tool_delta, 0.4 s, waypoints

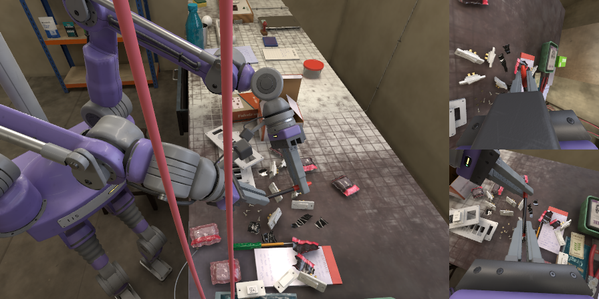R 76 479 331, 65 71 28, 35 5 -94, 6. L 170 493 368, 33 71 -62, 26 -70 -66, 10. Camera 615, 0 71 70, 100 0 0

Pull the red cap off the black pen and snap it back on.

R504500505499502501494 L507500501500498501490
